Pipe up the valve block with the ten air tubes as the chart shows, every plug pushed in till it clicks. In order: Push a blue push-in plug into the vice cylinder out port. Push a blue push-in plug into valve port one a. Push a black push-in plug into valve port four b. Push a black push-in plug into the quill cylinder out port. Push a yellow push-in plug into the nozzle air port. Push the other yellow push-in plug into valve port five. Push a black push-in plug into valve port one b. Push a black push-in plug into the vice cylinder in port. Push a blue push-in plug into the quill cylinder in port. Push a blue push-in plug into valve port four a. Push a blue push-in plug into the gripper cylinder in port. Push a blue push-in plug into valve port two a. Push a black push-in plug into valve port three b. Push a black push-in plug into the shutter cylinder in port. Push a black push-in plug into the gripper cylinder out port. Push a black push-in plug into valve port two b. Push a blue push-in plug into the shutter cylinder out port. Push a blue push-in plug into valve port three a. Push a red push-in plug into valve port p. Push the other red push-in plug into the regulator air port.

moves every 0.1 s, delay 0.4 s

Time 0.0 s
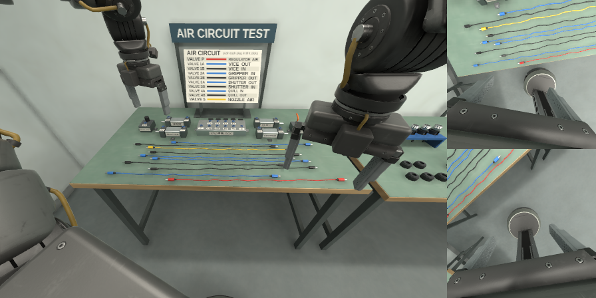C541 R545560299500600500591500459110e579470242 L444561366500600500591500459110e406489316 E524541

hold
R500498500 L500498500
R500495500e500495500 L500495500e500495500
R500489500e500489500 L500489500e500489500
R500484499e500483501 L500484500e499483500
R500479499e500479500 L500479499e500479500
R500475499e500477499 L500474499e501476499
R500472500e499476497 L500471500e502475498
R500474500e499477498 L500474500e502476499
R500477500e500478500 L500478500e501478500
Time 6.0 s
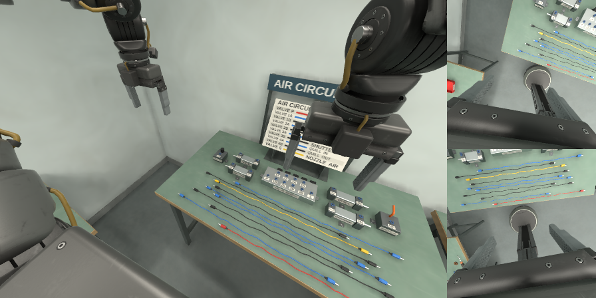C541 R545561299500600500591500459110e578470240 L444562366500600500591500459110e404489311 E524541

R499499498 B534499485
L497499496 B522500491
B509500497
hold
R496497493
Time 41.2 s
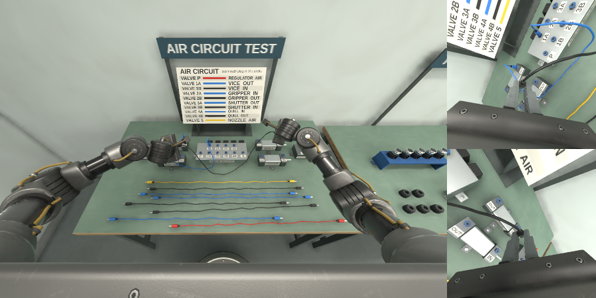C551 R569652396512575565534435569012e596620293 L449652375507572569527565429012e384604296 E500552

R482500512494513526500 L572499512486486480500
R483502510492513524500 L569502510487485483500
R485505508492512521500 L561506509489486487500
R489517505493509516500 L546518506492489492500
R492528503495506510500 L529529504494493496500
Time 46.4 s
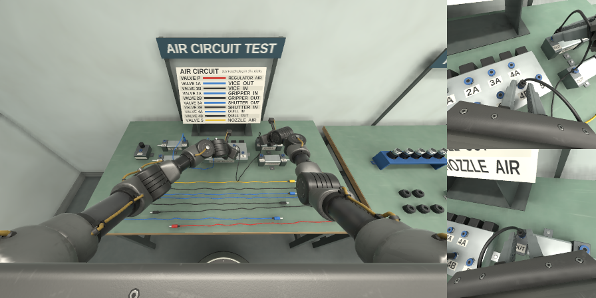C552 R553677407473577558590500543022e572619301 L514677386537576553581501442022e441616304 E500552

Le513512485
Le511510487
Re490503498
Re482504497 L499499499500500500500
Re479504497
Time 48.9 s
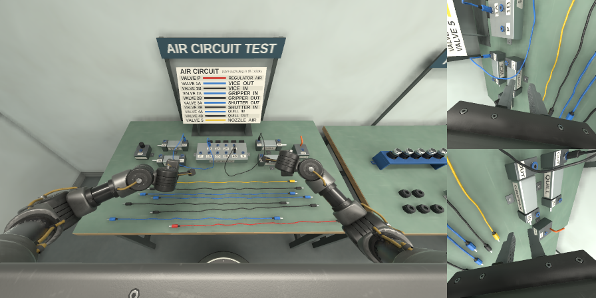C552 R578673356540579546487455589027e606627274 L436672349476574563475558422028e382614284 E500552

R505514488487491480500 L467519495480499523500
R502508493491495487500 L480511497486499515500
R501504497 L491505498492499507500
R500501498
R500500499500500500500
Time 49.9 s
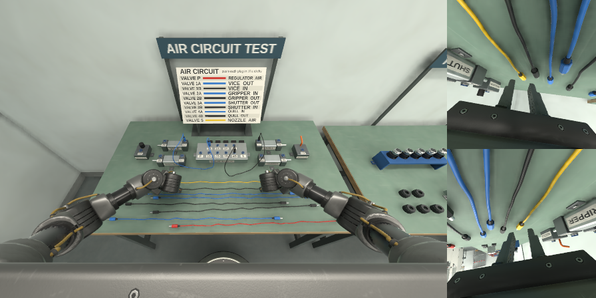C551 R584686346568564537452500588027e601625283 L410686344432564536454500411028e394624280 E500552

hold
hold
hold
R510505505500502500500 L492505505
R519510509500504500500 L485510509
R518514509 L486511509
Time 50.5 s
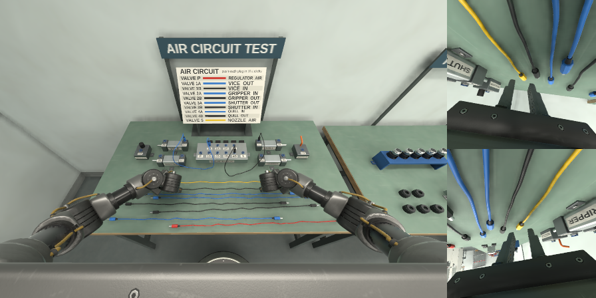C551 R584686346568564537453500588027e601625283 L410686344432564536454500411028e394624280 E500552

R510516506 L493510505
R504512502 L497510501
R501505500500501501473 L498509500
R499502499 L499506500
L500503501
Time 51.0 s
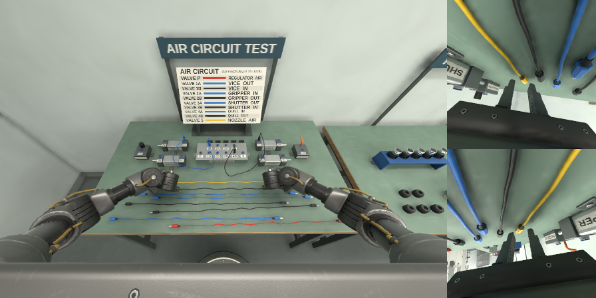C552 R589691348569564534456500590027e602623285 L405690347432564536454500411028e393621283 E500552

L500502500
hold
R500502501500499500500 L501502500499500500472
hold
hold
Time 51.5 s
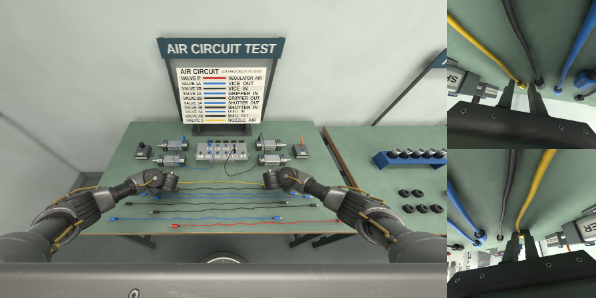C551 R590693349569564533457500590012e601622287 L404693348432564536454500411028e393620286 E500552

hold
hold
hold
R499497501500500501500 L501496500500500499500
R500489503501500502500 L504489501502500498500
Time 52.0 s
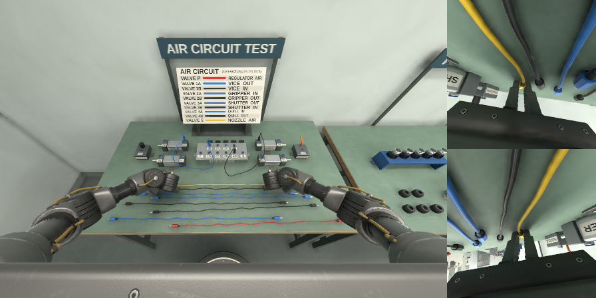C551 R590693349569564534456500590012e601622287 L405693347432564535454500411012e394620286 E500552

R505476508506500505500 L513476504509499495500
R512465513512500510500 L524466505516499490500
R522458520518501516500 L537458509524499482500
R528457526521501522500 L547456513528499475500
R528459528521502526500 L555459516527499469500
R526462528519504530500 L561462519525500465500
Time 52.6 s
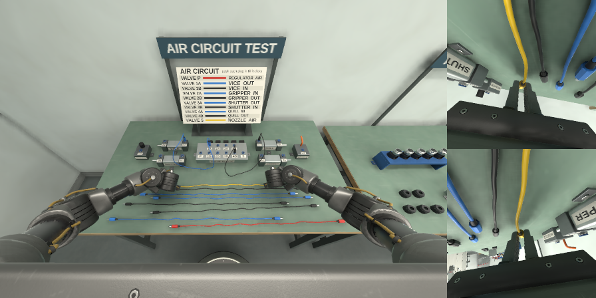C552 R591687350566566537456493590012e604622285 L408687348435565540455509411012e392621283 E500552

R522467526515506532500 L564468520519501461500
R520470524511508534500e522487481 L568472521513502459500
R516475520507510535500e514491489 L573478522507502457500
R512481518504512536500e508493496 L575482522502502457500e513489518
R509486516501515536500 L577486523496500458500e522507510
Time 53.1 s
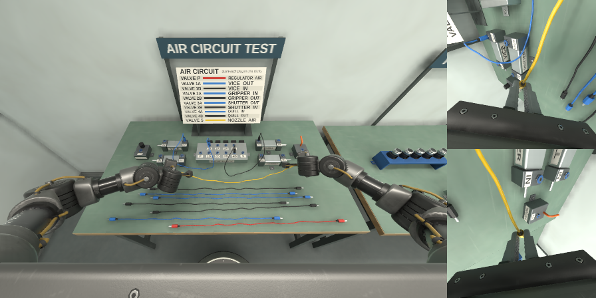C552 R603666363539572558474449582012e628607278 L434666355467565569476564428012e385610290 E500552

R507489515498516535500 L577488523492498461500e531517507
R505492513496517534500 L576492521487496464500e542521508
R503493513495518533500 L576494520484493467500e551519511
R503493513494519531500 L576494518482490471500e561515514
R502494513494520530500 L574494517480487475500e568510514
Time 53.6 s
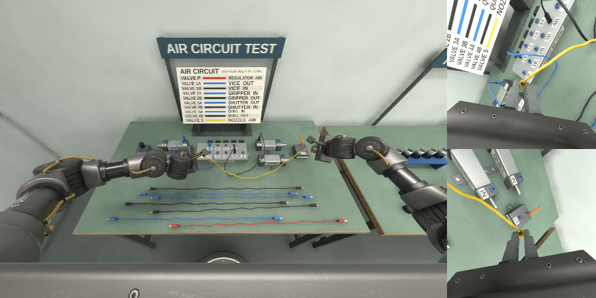C551 R610656373504580560527441576012e635603273 L471657366515567572527568431012e390601302 E500552

R503493513494519528500 L571494515480485480500e574503514
R503493512494517524500 L565494513481484485500
R503493510496513518500 L550494509485487490500
R501495507497509512500 L533495505490491494500
R500497503499505506500 L514497502495495497500
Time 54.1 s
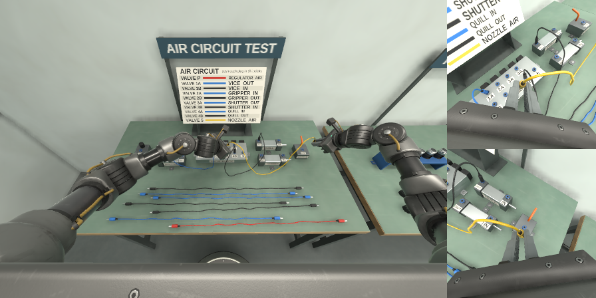C552 R612652380478580556575477562012e632602279 L508654376540572557564523426012e417610308 E500552

hold
L499499500
hold
hold
hold
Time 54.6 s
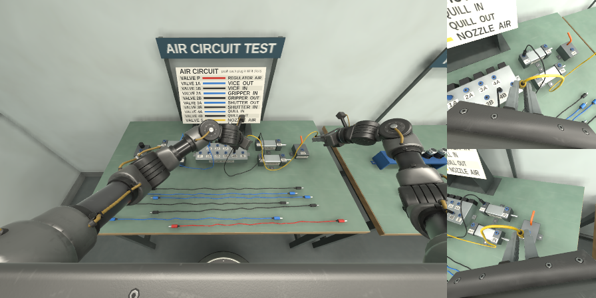C552 R613650384469576556588500548012e629601284 L527652379541577550577500436012e442607311 E500552

hold
B504500500
B513500500
B521500500
R500503504499500500500 B520500500
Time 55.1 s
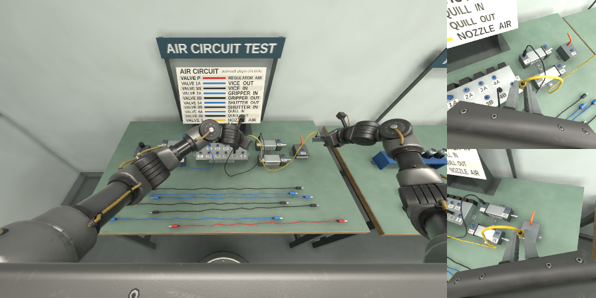C552 R613650384469576557588500548012e629601284 L527652379541576550577500436012e443607311 E500552

B511500500
hold
hold
hold
hold
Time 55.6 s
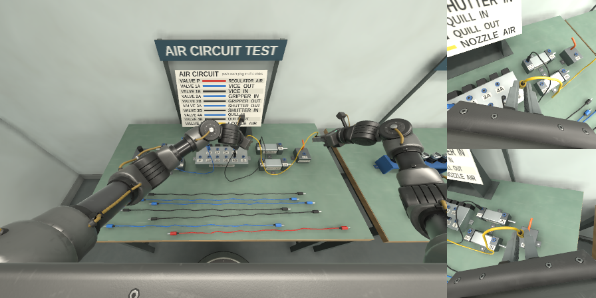C552 R613651383469577556588500548012e629601282 L527652379541577549577500436012e443607309 E500552

hold
hold
hold
hold
hold
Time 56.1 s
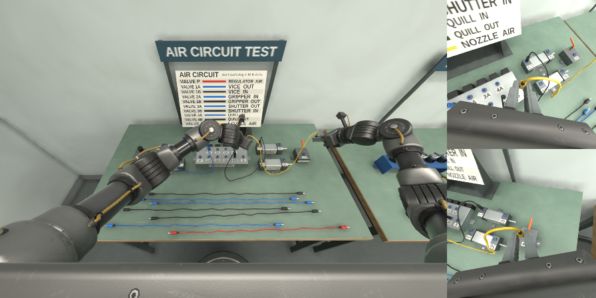C551 R613649384469576557588500548012e629601286 L527651380541576550577500436012e443607313 E500552

hold
hold
R500512502 L500512502
R500523500 L500523501
R499538499 L500538499
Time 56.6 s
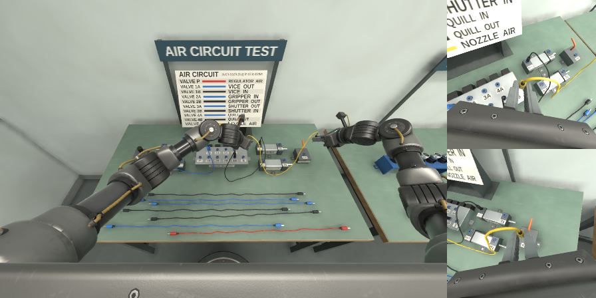C551 R613650384469577556588500548012e629601285 L527651380541576550577500436012e443607312 E500552

R499545499 L500545498
R499543499 L500543499
R500532500 L500532500
R501517500 L499517500
R500506500
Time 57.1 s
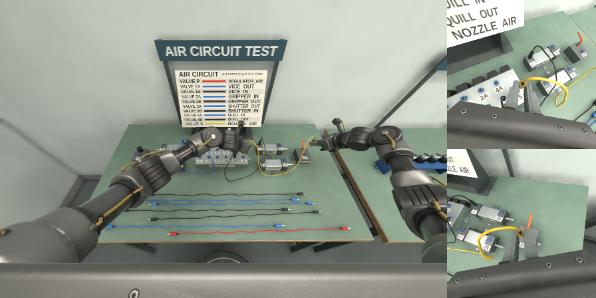C551 R613661384469577556587500549012e627603284 L527662380541577549577500436012e444609310 E500552

L499500499
hold
L500500500
hold
hold
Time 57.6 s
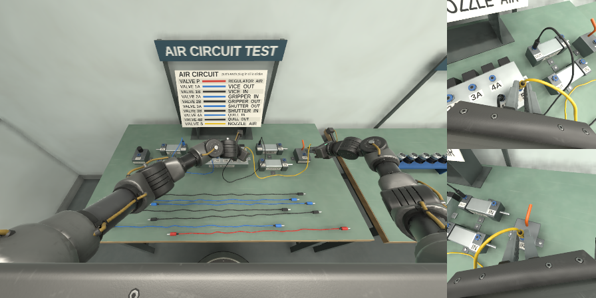C552 R613672384469577556588500548012e623607285 L527673380541576550577500436012e446613307 E500552

hold
hold
R499503499 L500503500
R499507499 L500508500
R499511500 L500512499
R500512500 L500512499
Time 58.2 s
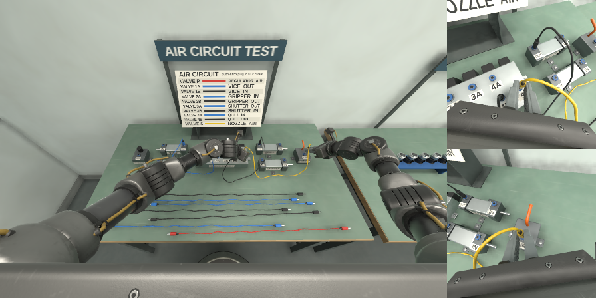C552 R613672384469577556588500548012e623607285 L527674380541576550577500436012e446613307 E500552

R500508500 L500508499
hold
hold
R500508500 L500508500
R500513500 L500513500
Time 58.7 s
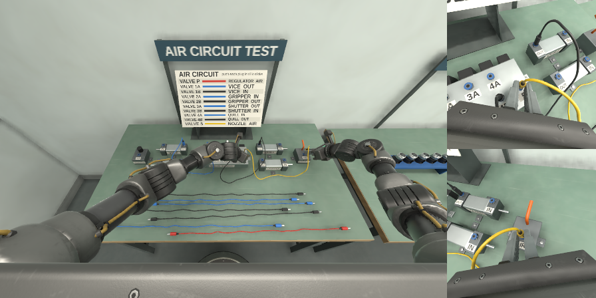C551 R612676384469576556588500548012e621608286 L527678380541576550577500436012e448613306 E500552

R500515500 L500515500
R500517500 L500516500
L500516500
hold
hold
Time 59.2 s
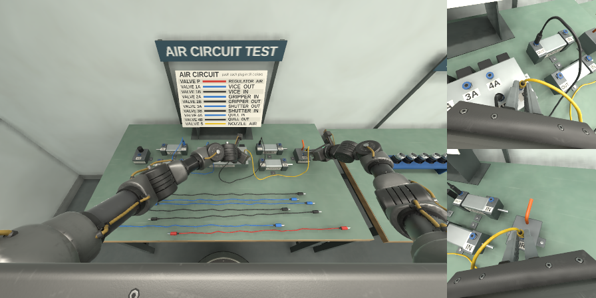C551 R613677385469576557588500548012e621608288 L528679381542575551577500437012e449614307 E500552

hold
R500507500 L499507500
R500502500497500499510 L499502500497500502510
R500501500 L499501500
hold
hold
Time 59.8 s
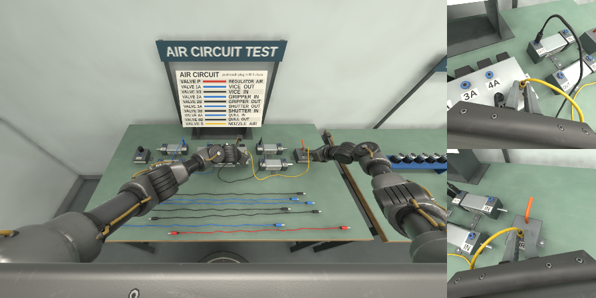C551 R613679385469575558588499548012e620608288 L528680381542575551577500437012e450614306 E500552

R500497499 L499497499
R503487493 L495488494e484500502
R508474485 L489475487
R513457475 L483457478
R515446470 L479446472
